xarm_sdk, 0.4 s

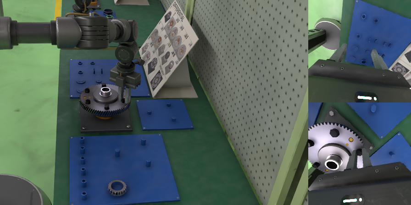R 583 -81 103, 0 0 -100, 81 -59 0, 16. L 430 300 160, 0 0 -100, 100 4 0, 75. Base. Camera 396 -1419 987, 19 81 -55, 98 -17 9
right.set_servo_cartesian([583.3, -80.7, 102.9, 179.9, 0.0, 54.0])
right.set_gripper_position(123)
left.set_servo_cartesian([430.5, 300.4, 160.4, -179.8, 0.0, 92.5])
left.set_gripper_position(576)
base.move(0.0, 0.0, 0.0)

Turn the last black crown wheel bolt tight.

right.set_servo_cartesian([583.7, -80.7, 102.9, 179.9, 0.1, 14.1])
right.set_gripper_position(76)
left.set_servo_cartesian([430.8, 300.1, 160.7, -179.9, 0.0, 92.5])
